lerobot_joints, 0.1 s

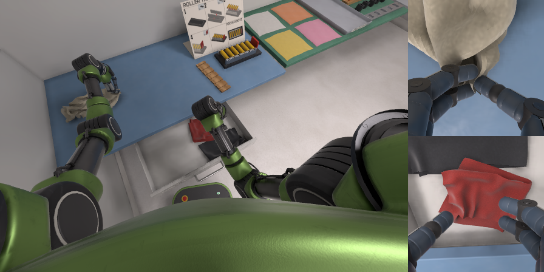R joints -26 2 119 -44 -111 -104, 459 -116 852, 10 4 -99, -37 93 0, 49, tips 0 -34 146, 12 33 147, -12 32 147. L joints 17 47 50 14 -60 157, 765 403 850, -2 1 -100, 100 -6 -2, 0, tips 0 7 141, 12 -6 144, -12 -7 144. Torso joints 561. Base. Head -9 66. Camera 93 -8 1544, 40 -6 -91, -15 -99 0
{"right_j1.pos": -26.3, "right_j2.pos": 2.2, "right_j3.pos": 118.9, "right_j4.pos": -44.2, "right_j5.pos": -111.2, "right_j6.pos": -103.6, "right_grip.pos": 39, "right_thumb_x.pos": 0.0, "right_thumb_y.pos": -33.6, "right_thumb_z.pos": 145.8, "right_index_x.pos": 11.5, "right_index_y.pos": 32.8, "right_index_z.pos": 146.8, "right_middle_x.pos": -11.5, "right_middle_y.pos": 32.3, "right_middle_z.pos": 147.0, "left_j1.pos": 16.6, "left_j2.pos": 46.7, "left_j3.pos": 50.3, "left_j4.pos": 13.7, "left_j5.pos": -60.4, "left_j6.pos": 157.2, "left_grip.pos": 0, "left_thumb_x.pos": 0.0, "left_thumb_y.pos": 6.5, "left_thumb_z.pos": 141.1, "left_index_x.pos": 11.5, "left_index_y.pos": -6.4, "left_index_z.pos": 143.6, "left_middle_x.pos": -11.5, "left_middle_y.pos": -7.4, "left_middle_z.pos": 143.9, "t1.pos": 561.2, "forward.pos": 0.0, "left.pos": 0.0, "turn_left.pos": 0.0, "pan.pos": -8.6, "tilt.pos": 65.8}

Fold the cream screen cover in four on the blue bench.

{"right_j1.pos": -26.3, "right_j2.pos": 2.2, "right_j3.pos": 118.9, "right_j4.pos": -44.2, "right_j5.pos": -111.2, "right_j6.pos": -103.6, "right_grip.pos": 39, "right_thumb_x.pos": 0.0, "right_thumb_y.pos": -33.8, "right_thumb_z.pos": 145.8, "right_index_x.pos": 11.5, "right_index_y.pos": 33.4, "right_index_z.pos": 146.8, "right_middle_x.pos": -11.5, "right_middle_y.pos": 31.7, "right_middle_z.pos": 147.0, "left_j1.pos": 16.3, "left_j2.pos": 44.0, "left_j3.pos": 59.7, "left_j4.pos": 14.3, "left_j5.pos": -65.3, "left_j6.pos": 157.2, "left_grip.pos": 0, "left_thumb_x.pos": 0.0, "left_thumb_y.pos": -13.4, "left_thumb_z.pos": 129.1, "left_index_x.pos": 11.5, "left_index_y.pos": 9.7, "left_index_z.pos": 135.6, "left_middle_x.pos": -11.5, "left_middle_y.pos": 9.9, "left_middle_z.pos": 134.9, "t1.pos": 561.2, "forward.pos": -0.2, "left.pos": 0.1, "turn_left.pos": 0.0, "pan.pos": -8.5, "tilt.pos": 65.8}
